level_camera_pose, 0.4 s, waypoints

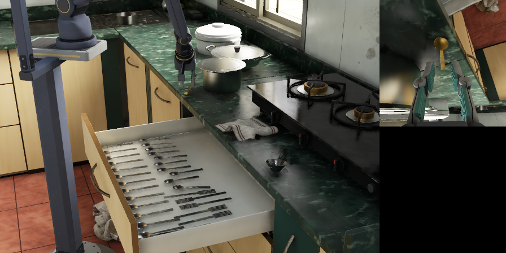R -21 636 1834, 5 88 47, -99 0 10, 27. Camera 837, -1 41 91, 100 2 0
R495659709505588547401500510027

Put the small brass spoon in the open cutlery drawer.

R495666710504588547400500509020
